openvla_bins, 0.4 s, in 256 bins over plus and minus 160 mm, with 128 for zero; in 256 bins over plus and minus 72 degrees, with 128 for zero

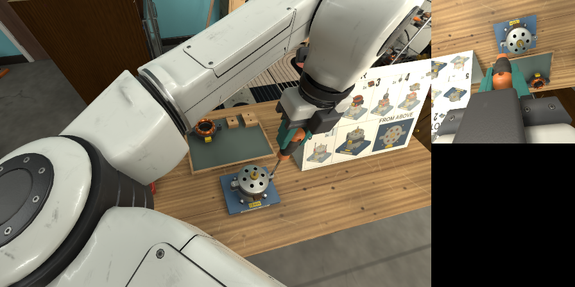R 157 -10 387, 0 55 84, -98 18 -12, 31. Base. Head -12 56. Camera 577, 0 -56 -83

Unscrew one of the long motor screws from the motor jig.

127 129 128 128 80 58 1 128 128 128 128 128
